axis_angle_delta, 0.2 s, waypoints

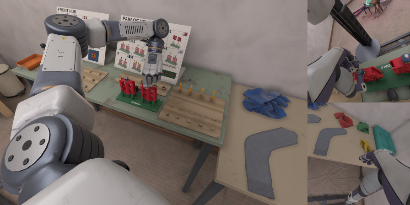R 426 -440 254, 0 0 -100, 100 0 0, 96, tips 15 -12 123, 21 106 124, 4 106 125, -13 107 122, -28 104 102. L 439 455 113, 0 1 -100, 80 60 1, 11, tips 17 -29 107, 18 -65 108, 7 -44 73, -10 -40 64, -21 -38 58. Base. Head 47 46. Camera 105 60 535, 47 51 -72, 74 -68 0

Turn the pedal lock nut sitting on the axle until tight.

right position: 0.0 0.0 0.0; thumb: 0.0 0.0 0.0
left position: 0.1 0.1 0.1; rotation: -0.01 -0.01 1.00 28.0; thumb: 0.0 0.0 0.0; index: 0.0 0.0 0.0; middle: 0.0 0.0 0.0; ring: 0.0 0.0 0.2; little: 0.1 0.0 0.0
base: 0.0 0.0 0.0
